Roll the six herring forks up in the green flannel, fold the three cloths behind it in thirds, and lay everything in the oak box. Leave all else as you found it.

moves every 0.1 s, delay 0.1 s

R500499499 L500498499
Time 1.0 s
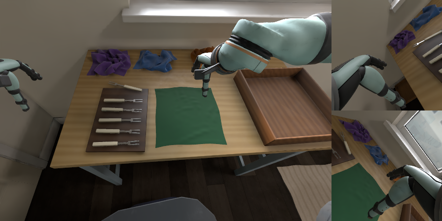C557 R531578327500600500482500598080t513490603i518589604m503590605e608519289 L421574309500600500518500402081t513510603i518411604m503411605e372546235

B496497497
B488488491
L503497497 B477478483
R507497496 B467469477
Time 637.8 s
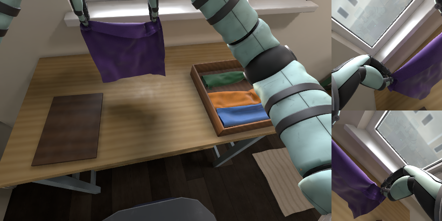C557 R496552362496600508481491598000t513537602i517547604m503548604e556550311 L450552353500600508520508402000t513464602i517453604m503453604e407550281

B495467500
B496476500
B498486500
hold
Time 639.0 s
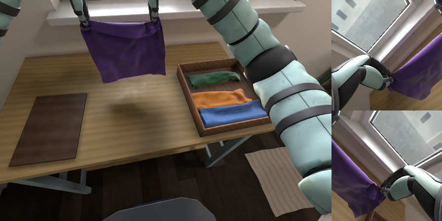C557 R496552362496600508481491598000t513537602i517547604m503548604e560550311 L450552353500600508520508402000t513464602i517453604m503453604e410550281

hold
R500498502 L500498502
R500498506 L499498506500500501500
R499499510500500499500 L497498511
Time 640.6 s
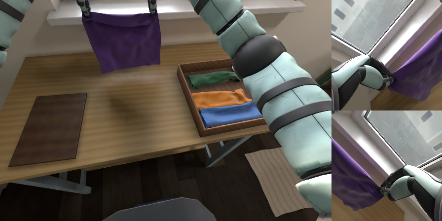C557 R494555380498600509481491598000t513537602i517547604m503548604e551545310 L445555371498600508519508402000t513464602i517453604m503453604e419546285

hold
L500499499
hold
hold
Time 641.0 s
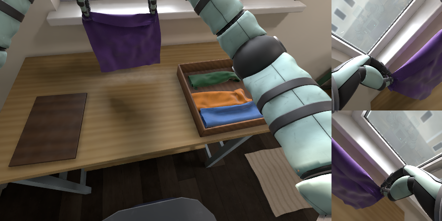C557 R494555380498600509481491598000t513537602i517547604m503548604e551546310 L445555371498600508519508402000t513464602i517453604m503453604e419547285

hold
hold
hold
hold
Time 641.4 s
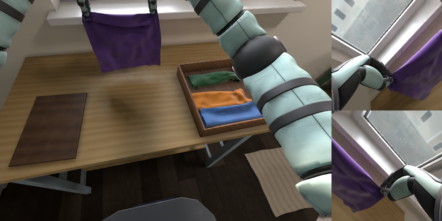C557 R494555380498600509481491598000t513537602i517547604m503548604e551546310 L445555371498600508519508402000t513464602i517453604m503453604e419547285

hold
hold
hold
hold
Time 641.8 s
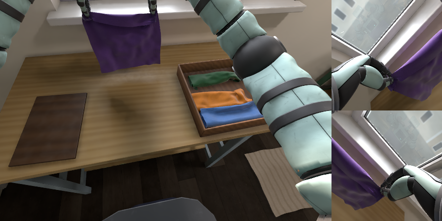C557 R494555380498600509481491598000t513537602i517547604m503548604e551546310 L445555371498600508519508402000t513464602i517453604m503453604e419547285

hold
hold
hold
hold
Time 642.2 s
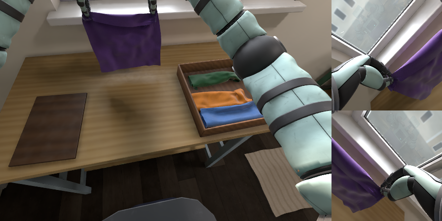C557 R494555380498600509481491598000t513537602i517547604m503548604e551546310 L445555371498600508519508402000t513464602i517453604m503453604e419547285

hold
hold
hold
L500499498
R501502498 L500502498
